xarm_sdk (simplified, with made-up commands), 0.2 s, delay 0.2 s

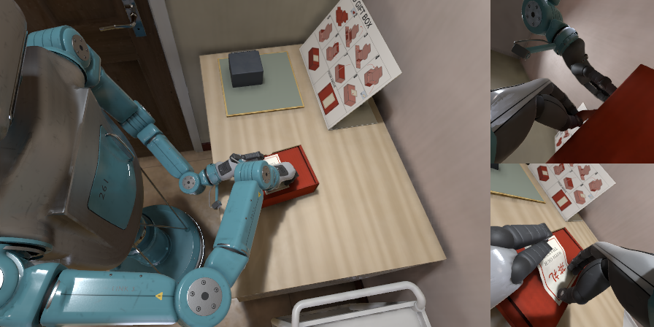R 544 22 908, -2 -1 -100, 91 42 -2, 40, tips 15 18 124, 21 73 125, 4 73 125. L 505 90 928, 90 28 -34, -35 0 -94, 0, tips 14 -34 126, 19 -44 118, 5 -45 117. Base. Camera 413 -300 1704, 5 45 -89, 100 -9 1
right.set_servo_cartesian([543.5, 22.3, 907.8, -178.8, 0.3, 114.7])
right.set_gripper_position(358)
right.move_thumb(15.0, 17.6, 124.4)
right.move_index(21.0, 72.9, 125.1)
right.move_middle(4.5, 73.3, 124.7)
left.set_servo_cartesian([504.8, 89.9, 928.4, -110.0, 5.5, -74.6])
left.set_gripper_position(0)
left.move_thumb(13.9, -33.8, 125.7)
left.move_index(19.0, -44.1, 118.1)
left.move_middle(5.2, -45.4, 116.8)
base.move(0.0, 0.0, 0.0)

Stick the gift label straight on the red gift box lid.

right.set_servo_cartesian([541.8, 21.0, 894.6, -177.8, 0.3, 114.7])
right.set_gripper_position(364)
right.move_thumb(15.0, 22.6, 124.4)
right.move_index(21.0, 78.9, 126.1)
right.move_middle(4.8, 77.9, 126.6)
left.set_servo_cartesian([507.9, 90.5, 924.9, -119.6, 14.0, -74.8])
left.set_gripper_position(18)
left.move_thumb(13.7, -31.1, 125.4)
left.move_index(17.6, -48.9, 119.0)
left.move_middle(5.1, -49.3, 117.7)
